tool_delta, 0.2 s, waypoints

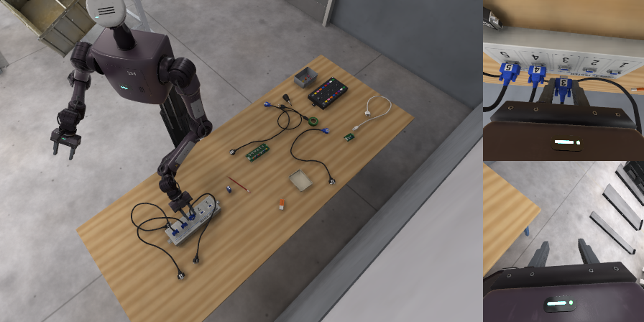R -866 1151 665, -44 77 -46, -89 -41 18, 58. L -288 1419 449, 47 70 -53, 75 0 66, 33. Base. Camera 1505, -2 88 48, 100 2 0

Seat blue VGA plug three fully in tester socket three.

R500500500500500500500 L507501508500500500467 B500500500
